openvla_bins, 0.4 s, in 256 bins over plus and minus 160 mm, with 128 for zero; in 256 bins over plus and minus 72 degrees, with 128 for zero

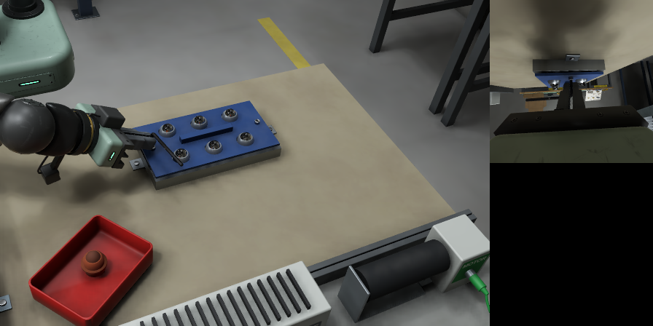R -169 -38 986, 61 6 79, -60 -61 52, 4. Camera 751, 9 -69 -71

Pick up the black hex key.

128 131 131 128 128 128 0
